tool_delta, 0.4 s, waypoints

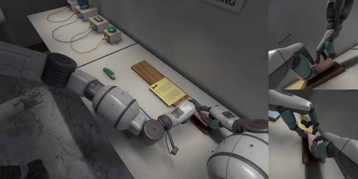R 346 658 366, -3 98 18, -16 -18 97, 0, tips 44 96 117, 40 136 150, 8 50 80. L 269 603 403, 60 64 47, -51 77 -39, 8, tips 21 -38 153, 23 -79 155, 9 -55 93. Base. Camera 1453, 0 75 66, 100 0 0

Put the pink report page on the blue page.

R500500501501500500500t500500500i500498501m500500501 L500507500500500500492t500492500i501508500m500500500 B500500500
